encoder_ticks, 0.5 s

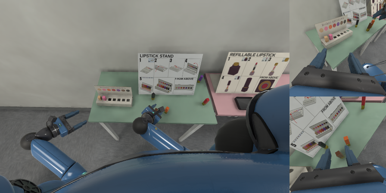R joints -44 -15 125 -53 -104 -89, 379 -169 124, 52 -57 -63, -83 -51 -22, 45. L joints 43 -3 107 66 -104 87, 438 281 128, 51 -74 -45, -86 -48 -18, 69. Torso joints 737. Base. Camera 95 -18 797, 50 -13 -86, -24 -97 0
1549,1879,3469,1445,868,1040,45,2540,2016,3263,2794,865,3043,69,737,0,0,2048

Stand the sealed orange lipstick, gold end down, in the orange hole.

1548,1881,3467,1444,867,1040,45,2540,2019,3260,2794,864,3042,69,737,-10,-58,2078
